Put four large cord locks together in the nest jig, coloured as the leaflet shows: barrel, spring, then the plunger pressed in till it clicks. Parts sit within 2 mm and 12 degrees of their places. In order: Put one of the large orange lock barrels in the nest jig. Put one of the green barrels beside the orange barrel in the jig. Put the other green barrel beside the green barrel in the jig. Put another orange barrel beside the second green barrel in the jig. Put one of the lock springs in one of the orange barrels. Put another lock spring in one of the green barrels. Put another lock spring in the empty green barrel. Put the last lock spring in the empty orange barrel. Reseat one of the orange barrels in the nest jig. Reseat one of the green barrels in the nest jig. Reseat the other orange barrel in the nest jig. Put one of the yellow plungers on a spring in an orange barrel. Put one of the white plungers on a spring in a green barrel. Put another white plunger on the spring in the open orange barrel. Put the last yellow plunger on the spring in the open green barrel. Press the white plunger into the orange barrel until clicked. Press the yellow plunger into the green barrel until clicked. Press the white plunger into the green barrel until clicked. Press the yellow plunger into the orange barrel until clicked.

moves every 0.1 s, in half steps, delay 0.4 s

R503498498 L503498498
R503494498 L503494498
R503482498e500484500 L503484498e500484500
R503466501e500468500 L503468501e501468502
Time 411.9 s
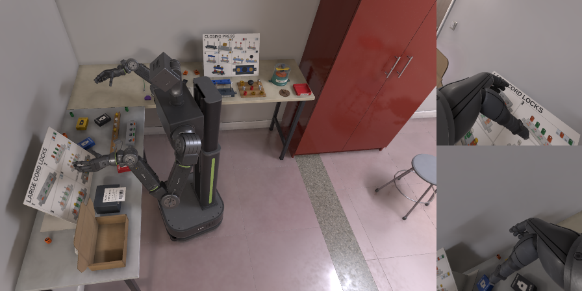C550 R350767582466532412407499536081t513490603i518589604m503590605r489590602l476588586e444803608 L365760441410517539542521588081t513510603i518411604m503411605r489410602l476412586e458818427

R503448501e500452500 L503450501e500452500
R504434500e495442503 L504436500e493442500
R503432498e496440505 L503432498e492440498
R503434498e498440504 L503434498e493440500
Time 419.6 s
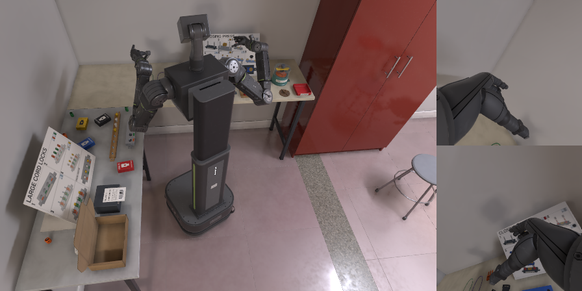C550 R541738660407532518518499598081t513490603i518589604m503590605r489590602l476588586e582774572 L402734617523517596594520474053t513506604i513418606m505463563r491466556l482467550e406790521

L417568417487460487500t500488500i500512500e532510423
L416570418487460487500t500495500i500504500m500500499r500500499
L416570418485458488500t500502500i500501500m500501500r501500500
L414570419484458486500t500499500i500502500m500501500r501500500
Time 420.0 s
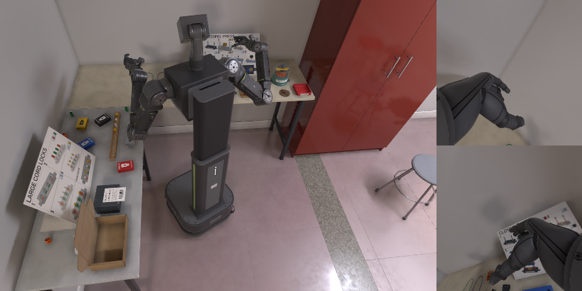C550 R540738659407532518518499598081t513490603i518589604m503590605r489590602l476588586e582774572 L390743606512521597598515485032t513491604i513430605m505463563r491466556l482467550e408792506

L414570419484458486500t500497500m500500501r500500501e535502454
L414570419484458486500r499500500e529500460
L414570419485458488500t500497499i500504499m500499500e526500467
L414570419484458486500t500499500i500501500e526502477
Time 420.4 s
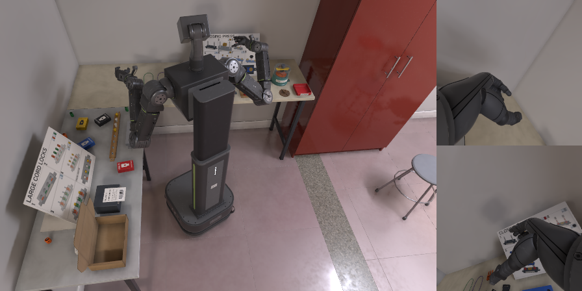C550 R540738659407532518518499598081t513490603i518589604m503590605r489590602l476588586e583774572 L376755593492528596599508506025t513487605i513436606m505464562r492466555l482467550e414793495

L414570419486458485500t500497500i500504500m500500499e522504486
L413570422486458485500t500493499i500507499m500500498r500500498l500500498e517504494
L413572422484458486500t499500500i500499500m500501500r501500500l501500500e513504499
L413572422484458486500t500502500m500500501e506502506
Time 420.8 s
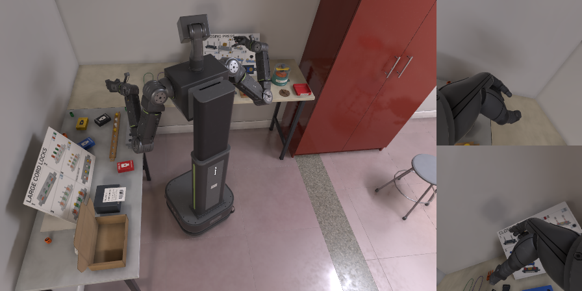C550 R540738659407532518518499598081t513490603i518589604m503590605r489590602l476588586e582774572 L363765582476536590597503525019t513483604i513440605m505463563r491466556l482467550e417793490

L413572422484458486500r500500501l500500501e501502509
L412572423485458488500e495504515
L412570423485458488500e487502520
L412570423485458488500e483502525
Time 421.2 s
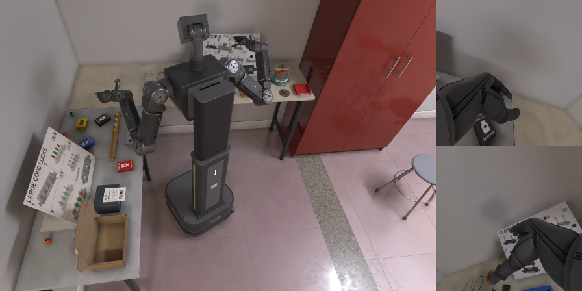C550 R540738659407532518518499598081t513490603i518589604m503590605r489590602l476588586e582774572 L346778567458547578587498549016t513481604i513441605m505464562r492466555l483467550e421793488

L413572425486458485500e476500529
L413572425486458485500e469498534
L411572426486458485500e461496536
L411572426484458486500e456492539
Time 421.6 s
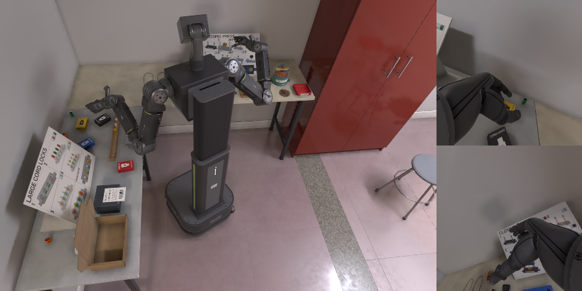C550 R540738659407532518518499598081t513490603i518589604m503590605r489590602l476588586e582774572 L331790554445556562574497567019t513483604i513439605m505463563r492466555l482467550e419793490

L411572426485462488500e451488535
L410574429489472490500e450484526
L419568435494482494500e455482514
L436554451
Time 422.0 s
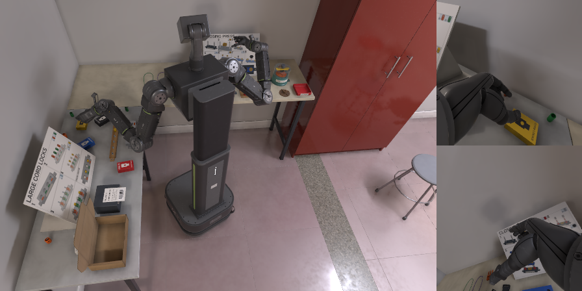C550 R540738659407532518518499598081t513490603i518589604m503590605r489590602l476588586e582774572 L316802542438565544557498582019t513483604i513439605m505463563r492466555l482467550e413793495

L458536467
L478520483
L490510495
hold
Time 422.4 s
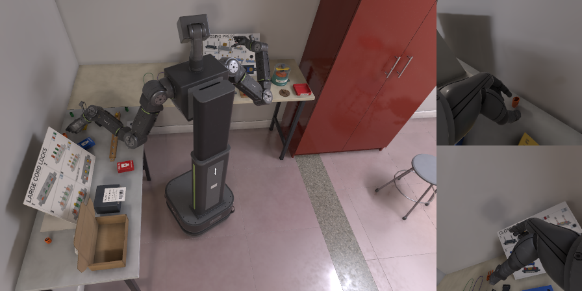C550 R540738659407532518518499598081t513490603i518589604m503590605r489590602l476588586e582774572 L303814531436569533546500589019t513483604i513439605m505463563r492466555l482467550e406790498

hold
hold
L501500497
hold
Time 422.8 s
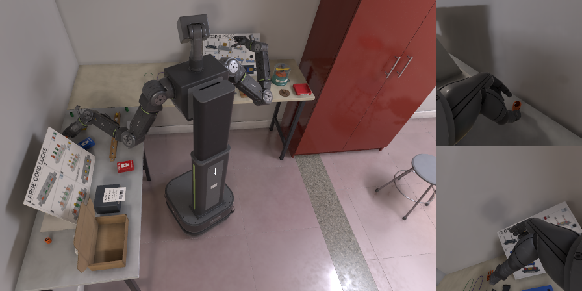C550 R540738659407532518518499598081t513490603i518589604m503590605r489590602l476588586e582774571 L300816529436569533545500589019t513483604i513439605m505463563r492466555l482467550e404789499

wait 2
L497504499500498500500
L492510498500496500500
L483526499500490500500
L477540500499484498500
L479538501499486498500
L487526501500490500500
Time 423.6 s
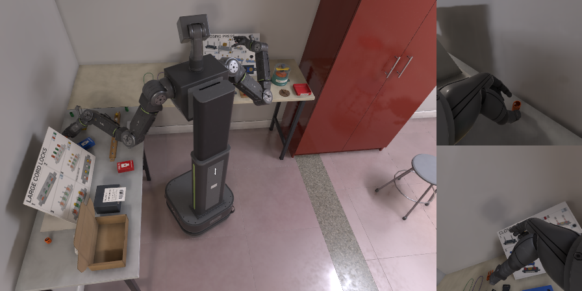C550 R540738659407532518518499598081t513490603i518589604m503590605r489590602l476588586e582774571 L299817529436569533545500589019t513483604i513439605m505463563r492466555l482467550e404789499

hold
L499504498
hold
Lt500497500i500502500
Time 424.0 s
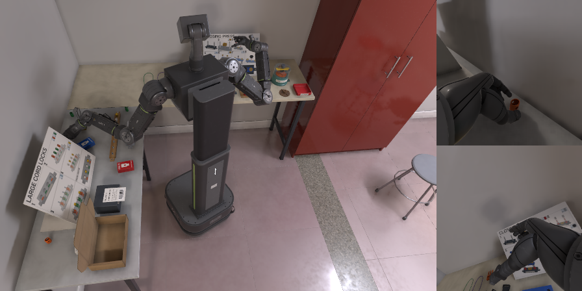C550 R540738659407532518518499598081t513490603i518589604m503590605r489590602l476588586e582774571 L296823529434570527538500592019t513483604i513439605m505463563r492466555l482467550e401788505

Lt500495500i500505500
L499500498
Lt500496500i500505500
Lt500497500i500505500
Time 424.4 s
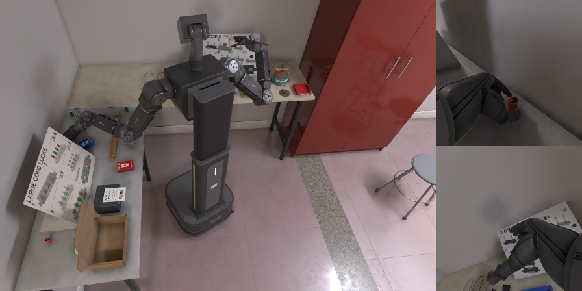C550 R540738659407532518518499598081t513490603i518589604m503590605r489590602l476588586e582774571 L295823529433569527537500593019t513483604i513439605m505463563r492466555l482467550e401788506

Lt500497500i500505500
Lt500497500i500505500
Lt499497500i500505500
Lt499496500i500505500
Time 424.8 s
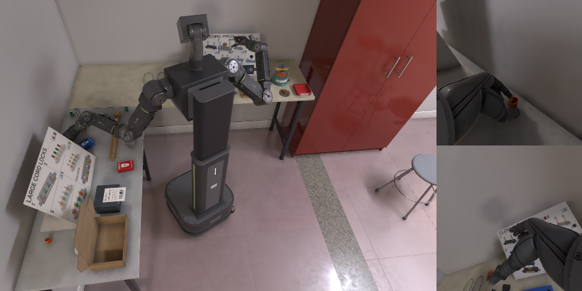C550 R540738659407532518518499598081t513490603i518589604m503590605r489590602l476588586e582774571 L295824529433569527537500593011t513477604i513444605m505463563r492466555l482467550e400788506

Lt500496500i501506500
Lt500498500i500503499
Lt501494498i501507497m500500498r500500499l500500499
Lt501491497i501509496m500500497r500500497l501500498
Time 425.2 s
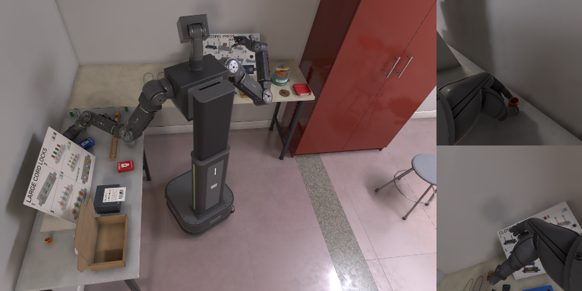C550 R540738659407532518518499598081t513490603i518589604m503590605r489590602l476588586e582774571 L295824529433569527537500593005t513474604i513450606m505463563r492466555l482467550e400788506

hold
Lt501490497i501508497m500500497l501499498
Lm500500497r500500498l501500498
Lt501491498r500500498
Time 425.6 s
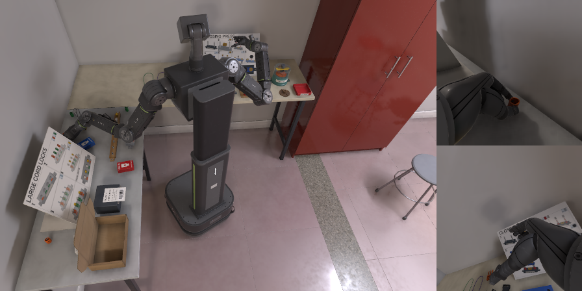C550 R540738659407532518518499598081t513490603i518589604m503590605r489590602l476588586e582774571 L295824529433569527537500593003t512474605i513452605m505463562r492466555l482467550e400788506

Lm500500497r500500498l500500498
hold
Li501508498m500500497r500500498l500500498
hold
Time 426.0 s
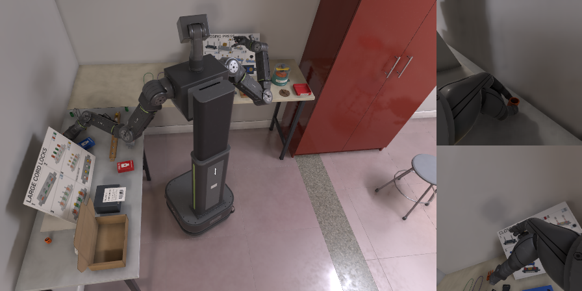C550 R540738659407532518518499598081t513490603i518589604m503590605r489590602l476588586e582774571 L295824529433569527537500593002t512473604i513453605m505463559r492466552l482467547e400788506

hold
Lt502491497m500499498r500499498l500499498
L502496499
L502492499
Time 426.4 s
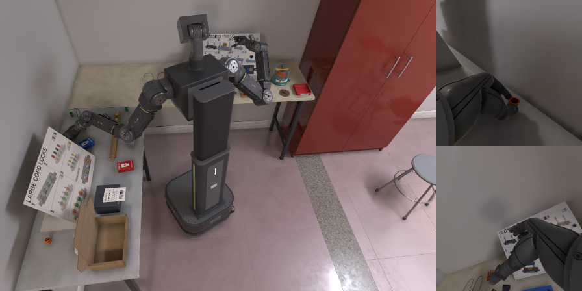C550 R540738659407532518518499598081t513490603i518589604m503590605r489590602l476588586e582774571 L295824529433569527537500593002t512472604i513452605m505463555r492467550l482467545e400788506

L510484501
L524478504
L551474513499508498500r500499499l500499500
L580474523496520498500e557526452
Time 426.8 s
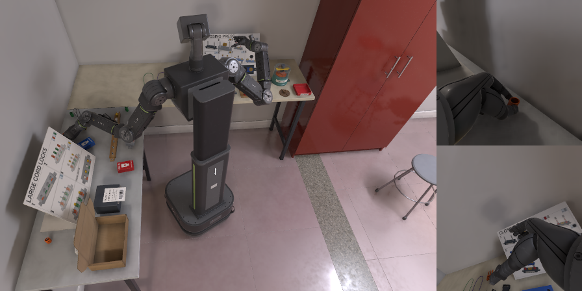C550 R540738659407532518518499598081t513490603i518589604m503590605r489590602l476588586e582774571 L295823529433569527537500593003t513472604i513452606m505462553r492466548l482466543e400788506

L605474531495534496500e572526431
L618474534494542494500e577520419
L624476536494548494500e577510419
L624480536494550494500e571502418
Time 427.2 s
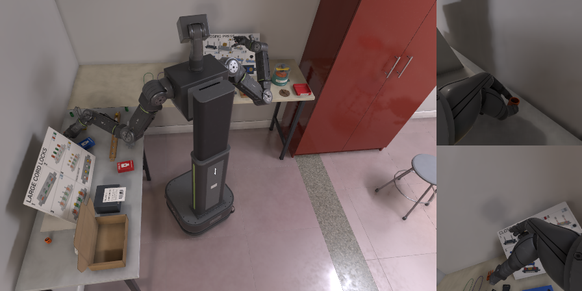C550 R540738659407532518518499598081t513490603i518589604m503590605r489590602l476588586e582774571 L300820530434570528539500592003t513472604i513452606m505462553r492465547l482465543e406790503

L624482536494550494500e565494419
L625486537493550493500e558488423
L625486537493550493500e552484425
L625488537493550493500e545478429
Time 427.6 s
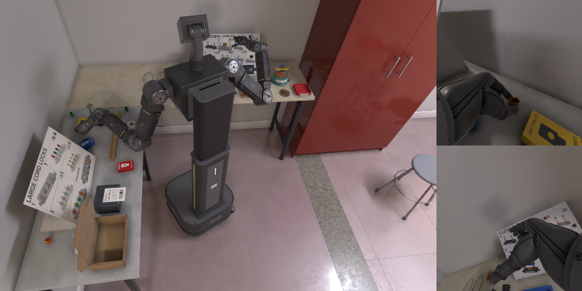C550 R540738659407532518518499598081t513490603i518589604m503590605r489590602l476588586e583774572 L316816536442572537556502583003t513472604i513452606m505462553r492465547l482465543e415793493

L625490537494550494500e540476432
L624492540494550494500e533472437
L624494540494550494500e527470441
L624494540493550493500e519470448
